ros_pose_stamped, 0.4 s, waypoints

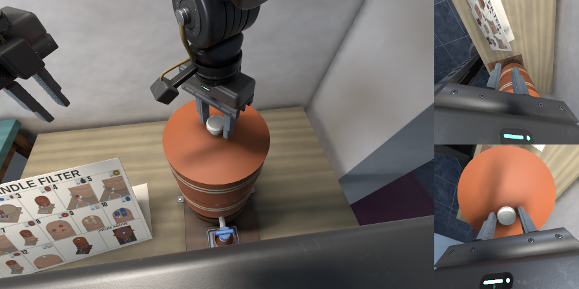R 368 -40 400, 0 0 -100, 71 70 0, 47. L 382 221 471, 0 0 -100, 87 -49 0, 24. Base. Head -7 57. Camera 119 -9 717, 54 -7 -84, -13 -99 0
right_pose: {position: {x: 0.3681, y: -0.0401, z: 0.4004}, orientation: {x: -0.386, y: -0.923, z: -0.001, w: 0.001}}
right_gripper: {position: 0.0468}
left_pose: {position: {x: 0.3817, y: 0.2208, z: 0.4708}, orientation: {x: 0.864, y: 0.504, z: 0.000, w: 0.002}}
left_gripper: {position: 0.0241}
base: {forward: 0.0000, left: 0.0000, turn_left: 0.000}
head: {pan: -0.131, tilt: 1.000}

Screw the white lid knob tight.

right_pose: {position: {x: 0.3683, y: -0.0405, z: 0.3999}, orientation: {x: -0.053, y: -0.999, z: -0.001, w: 0.002}}
right_gripper: {position: 0.0298}
left_pose: {position: {x: 0.3817, y: 0.2211, z: 0.4708}, orientation: {x: 0.864, y: 0.504, z: 0.000, w: 0.003}}
